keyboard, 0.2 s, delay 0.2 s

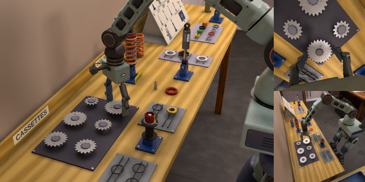R -77 772 1153, 0 100 1, -57 -1 82, 97. Base. Camera 806, 0 53 85, 100 0 0

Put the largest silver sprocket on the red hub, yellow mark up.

> d6 r28 s10 e4 x5
